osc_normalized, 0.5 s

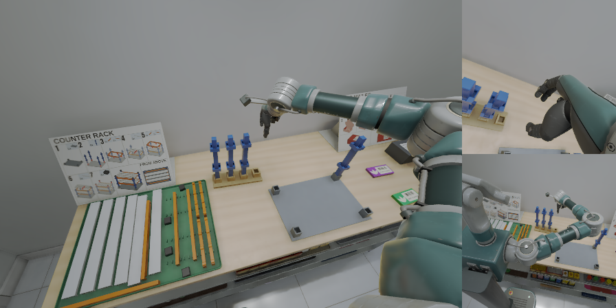R 634 -292 1170, 0 0 -100, 96 -29 0, 52, tips 15 14 124, 24 80 126, 6 80 125, -10 40 66, -21 39 60. Base. Head -15 46. Camera 132 -26 1606, 67 -17 -72, -25 -97 0

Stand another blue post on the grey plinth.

[0.101, 0.357, -0.040, 0.003, 0.003, 0.311, -0.07, 0.000, 0.000, 0.000, 0.000, 0.000, 0.000, 0.000, 0.000, 0.000, 0.000, 0.000, 0.000, 0.000, 0.000, 0.000, 0.000, 0.000, 0.000, 0.000, 0.000]
